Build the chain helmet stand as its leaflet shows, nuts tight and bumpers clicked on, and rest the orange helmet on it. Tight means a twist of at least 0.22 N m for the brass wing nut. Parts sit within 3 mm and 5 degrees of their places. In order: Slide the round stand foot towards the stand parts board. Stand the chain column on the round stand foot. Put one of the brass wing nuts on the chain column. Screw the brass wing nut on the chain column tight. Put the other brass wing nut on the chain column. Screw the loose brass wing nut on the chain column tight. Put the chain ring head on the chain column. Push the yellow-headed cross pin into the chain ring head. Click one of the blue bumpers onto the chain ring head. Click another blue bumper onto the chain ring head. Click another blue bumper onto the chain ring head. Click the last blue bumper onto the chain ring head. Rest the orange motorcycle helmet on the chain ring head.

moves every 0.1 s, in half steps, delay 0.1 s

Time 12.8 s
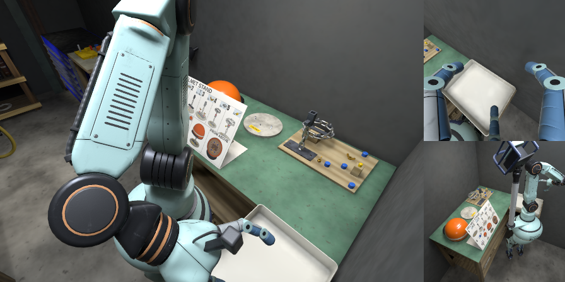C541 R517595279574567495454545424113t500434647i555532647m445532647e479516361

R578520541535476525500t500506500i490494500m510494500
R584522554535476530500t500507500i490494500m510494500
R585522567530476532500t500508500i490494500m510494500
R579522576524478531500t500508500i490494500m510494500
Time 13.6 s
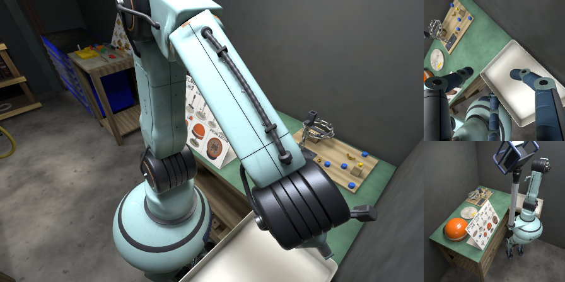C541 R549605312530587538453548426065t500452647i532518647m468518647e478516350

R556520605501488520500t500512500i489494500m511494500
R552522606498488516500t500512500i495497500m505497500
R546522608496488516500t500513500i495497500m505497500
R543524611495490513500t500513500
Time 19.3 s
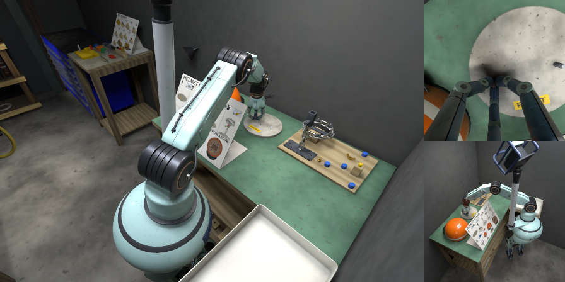C541 R558674501510598516481518403006t500490647i509505647m490506647e517571423

Rt500511494i486492491m514492491
Rt500522486i474485478m526485479
Rt500523486i473485477m528484478
Rt500521488i476487481m525486481
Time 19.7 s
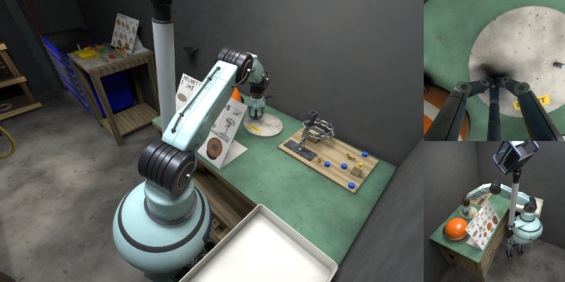C541 R558674501510598516481518403001t500491646i507503646m492505646e517572423

hold
Rt500521487i476486480m525485480
Ri475486479
R498498499502498501500t500522486i474485478m526484479
R490498492500494500500t500522485i473485477m527484478
R483500484499486497500t500524484i471484475m528483476
R478498480497476497500t500528481i468484471m529483474
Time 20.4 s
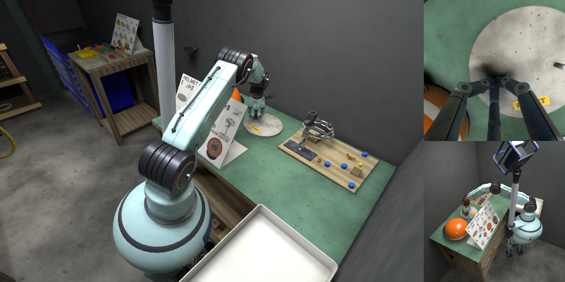C541 R558674500510598517485519403001t500490647i508502646m494503645e516569422

R472498473495466496500t500530479i466484469m531484471
R469498470493460495500
R472498469493458495500
R476498469493458495500
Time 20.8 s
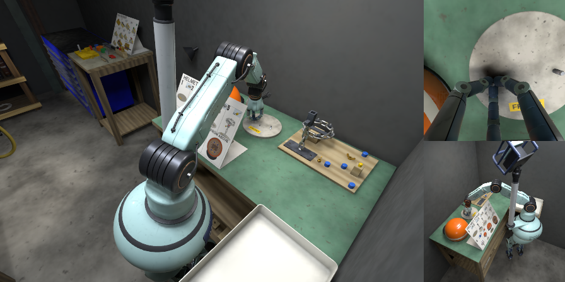C541 R555675497510598518511517402001t500489647i510502647m496500644e515565420

R479496467493458495500
R486494470496458494500t500526481m524487475
R494500478496460494500t500526482
R496502483496466494500t500502501i497500501m497502504
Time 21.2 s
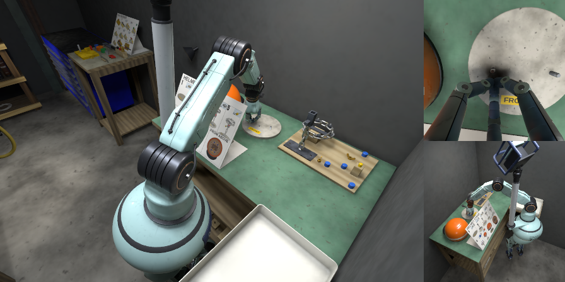C541 R551674491510598517541512410000t500493645i506502645m499500642e514560417

R498500488497476497500
R498500495498488499500t500504500
Rt500512494i484492491m507495496
R500500500t500516491i479488486m513492491
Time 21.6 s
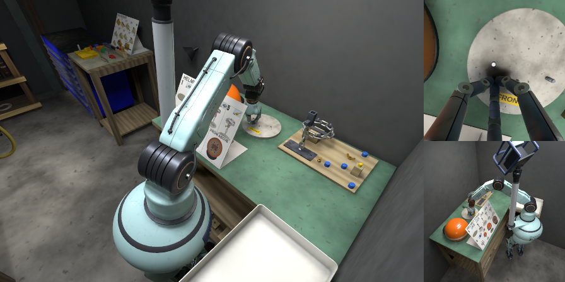C541 R551674489509598517555509417000t500490648i509505649m498502645e514559417

Rt500509495i487493493m505496497
Rt500505498i493496496m501499500
hold
R500494500500506500500t500503497i494497496m499500499
R501480503499516502500t500497498i501500498m493503501
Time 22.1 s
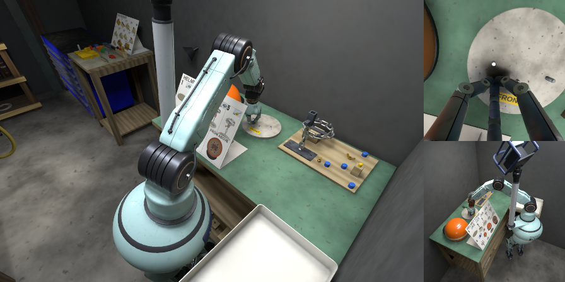C541 R551674489510598517553509416000t500491648i508504648m497502645e514559417

R503472508500526504500t500490498i509505498m486507501
R504476510500532506500t500488500i512507499m484509502
R508484512499536508500i510506500m489507501
R508494516499540508500t500496500
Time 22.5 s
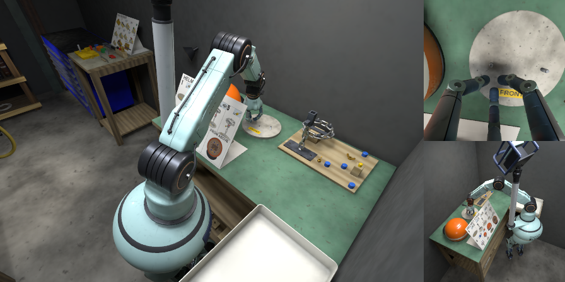C541 R552669491509599514531511406025t500479647i518509647m483510646e514559417

R509500519500542506500
R509500519500544506500i500501500
R510502517500544506500
R512502518500544506500i499500500m501500500
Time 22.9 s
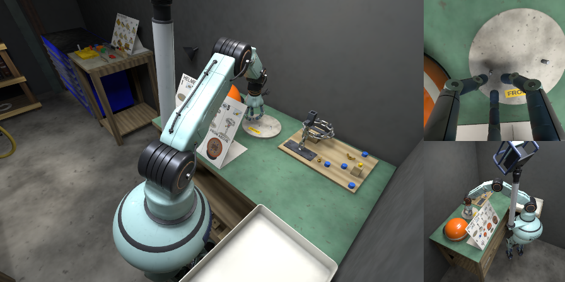C541 R554669495507599511498511401028t500478646i519511647m481511646e515564420

R508506516500536506500t500501500i499500500m501499500
R505510513500528504500
R503514508499518502500
R503518503
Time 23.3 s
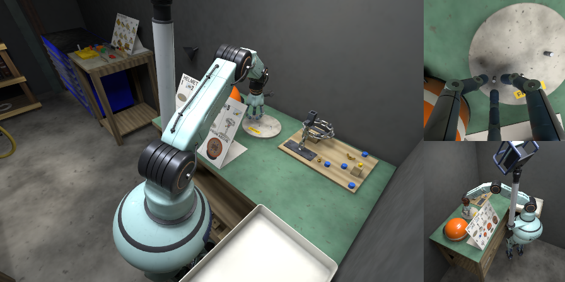C541 R555671497506599509476510404026t500479646i519511647m482510646e516570422

R502520501500502500500
R500518500
R500512500
hold
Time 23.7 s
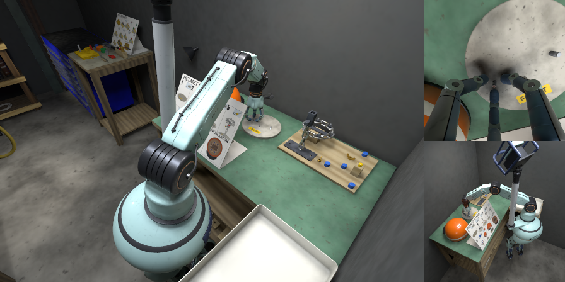C541 R555674498506599509475510404026t500479646i518511647m482510646e516572423

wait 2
Rt500504500i495497500m504498500
hold
Rt500504500i495497500m504498500
Rt500504500i495497500m504498500
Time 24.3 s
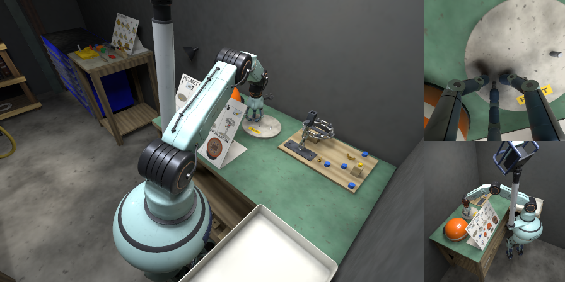C541 R555674497506599509475510404019t500483646i515508647m485509646e516572423

Rt500504500i495497500m504498500
Rt500504500i495497500m504498500
Rt500504500i495497499m504498500
Rt500504500i495497499m504497500
